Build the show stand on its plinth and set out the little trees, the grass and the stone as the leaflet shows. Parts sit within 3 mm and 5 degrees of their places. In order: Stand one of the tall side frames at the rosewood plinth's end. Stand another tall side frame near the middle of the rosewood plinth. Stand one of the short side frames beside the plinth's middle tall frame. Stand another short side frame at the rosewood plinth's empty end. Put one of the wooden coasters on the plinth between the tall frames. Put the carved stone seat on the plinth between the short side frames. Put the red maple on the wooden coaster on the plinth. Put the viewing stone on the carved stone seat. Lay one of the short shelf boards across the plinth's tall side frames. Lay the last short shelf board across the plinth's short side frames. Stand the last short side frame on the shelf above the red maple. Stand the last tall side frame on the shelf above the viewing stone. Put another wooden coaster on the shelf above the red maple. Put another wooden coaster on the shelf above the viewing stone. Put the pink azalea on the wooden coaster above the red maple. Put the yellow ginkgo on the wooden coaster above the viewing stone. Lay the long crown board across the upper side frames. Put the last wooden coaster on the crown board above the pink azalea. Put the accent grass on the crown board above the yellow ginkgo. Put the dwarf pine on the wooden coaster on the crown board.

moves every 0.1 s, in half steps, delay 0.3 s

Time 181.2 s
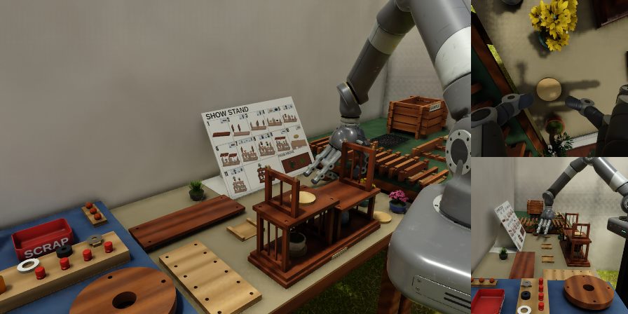C520 R589619516500600500403500476055t500460664i530625657m500538666r470625657e598482444

R500538500
R500538500
R500530500
R500518500
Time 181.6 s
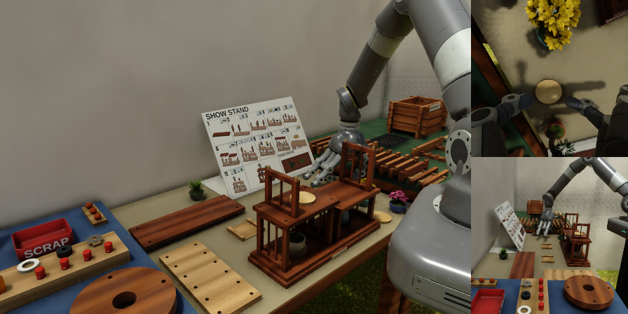C520 R589624516500600500403500476055t500460664i530625657m500538666r470625657e598485447

hold
R500502500t500500499
hold
Rt500500499
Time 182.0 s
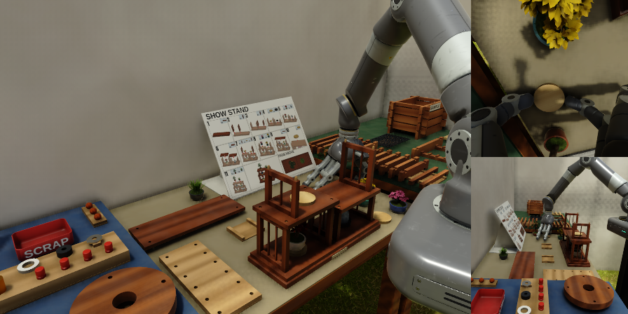C520 R589629516500600501403500476055t500460663i530625657m500538666r470625657e598488449

Rt500502498m500496494
Rt500504495m500495494
R498502499
Rt500502501m500497501
Ri500498502r500498502
R500500500t500502501i500497503m500496499r500497503
Rt500504498i500496503
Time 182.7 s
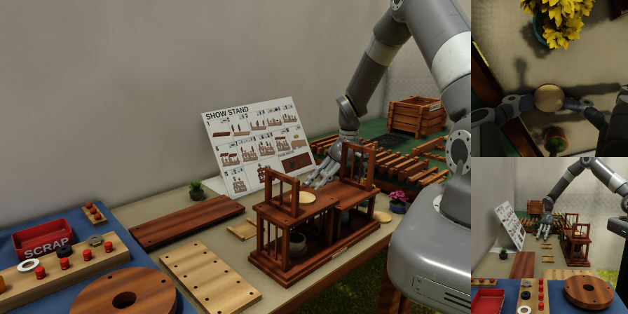C520 R589629516500600501403500476047t500463659i530625657m500534660r470625657e598488449

R500500500m500496497r500497502
R501498498i500498501
R500496500i500496503m500495498r500498501
R500492500m500494498r500496503
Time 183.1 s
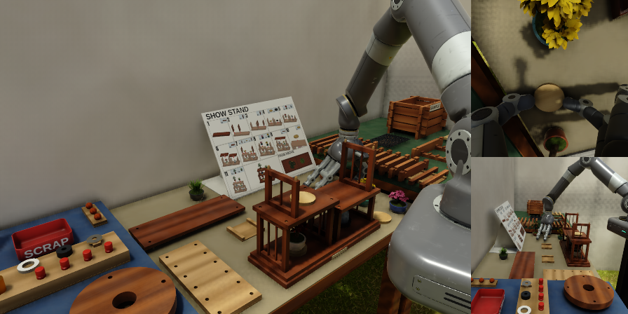C520 R589629516500600501403500476047t500463660i530621660m500534661r470622660e598488449

R500480500t500504498i500495504m500493497r500495504
R501464498
R496438492500504500500t500505498i500496503m500491497r500495504
R492418480500510500500t500506498i500496503r500496503
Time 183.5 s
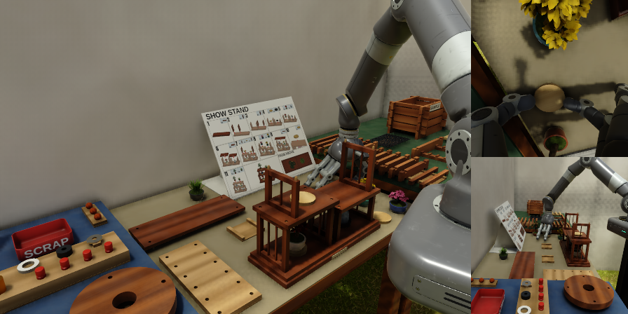C520 R589628516500600500403500476047t500463659i530617663m500534661r470618662e598486448

R484404459498518499500t500507497i500496503m500489496r500496503
R479396442498528499500i500496503r500496502
R475394437498532499500i500496502m500488496r500496502
R476394433498532499500t500508497i500496502m500487496r500496503
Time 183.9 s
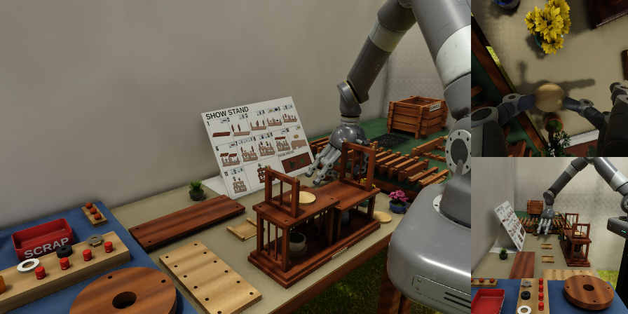C520 R588613512500600501402500481047t500463659i530613666m500534660r470613666e597475437

R476396433498532499500t500509496i500496502m500486495r500496503
R475396435498534499500i500496502m500485495r500495503
R474394434496532501500t500510496i500496503
R472398432496532501500m500484494
